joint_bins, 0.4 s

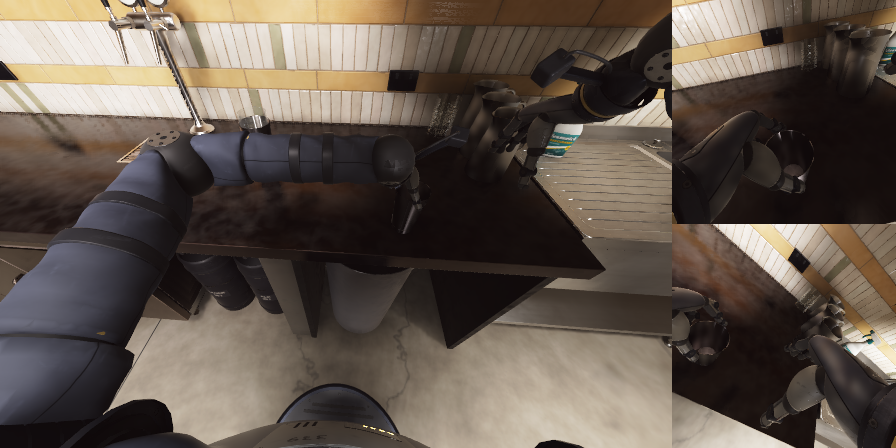R joints 88 61 -56 111 -107 96 -137, 523 -293 1155, 0 0 -100, 100 0 0, 96, tips 15 -12 123, 21 106 124, 4 106 125, -13 107 122, -28 104 102. L joints 94 9 -90 96 48 -71 112, 561 -143 1048, 12 -47 -87, -99 -13 -6, 85, tips 15 1 125, 23 -97 127, 6 -100 125, -10 -40 65, -21 -39 58. Torso joints 681. Camera 129 6 1391, 67 5 -74, 8 -100 0

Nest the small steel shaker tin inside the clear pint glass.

128 128 128 127 128 128 128 255 128 128 128 128 128 128 128 128 128 128 128 128 128 128 128 128 128 128 128 128 128 128 165 128 123 128 128 133 129 128 131 128 128 128 126 129 128 126 128
